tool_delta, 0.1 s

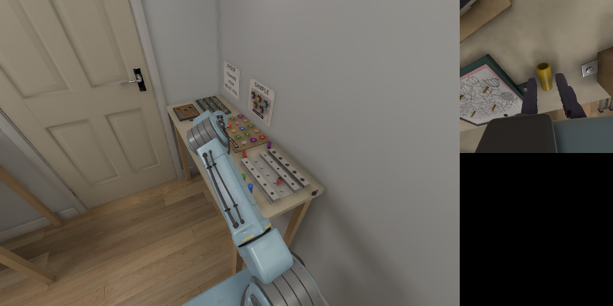R -58 663 745, 0 100 0, 24 0 -97, 29. Camera 664, 0 66 75, 100 0 0

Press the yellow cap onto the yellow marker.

R500501507500500500500
